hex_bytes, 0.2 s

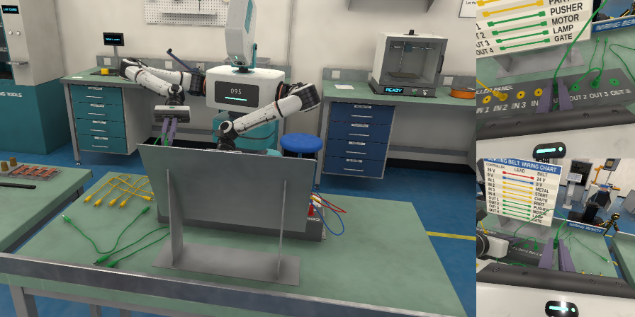R -237 479 1266, -1 42 -91, -100 1 2, 12. L -55 622 1136, -12 63 -77, -99 1 17, 12. Base. Camera 725, 1 39 92, 100 -3 0

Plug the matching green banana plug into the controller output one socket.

800800800800800800FFF7CE802828800800800FFF800800800
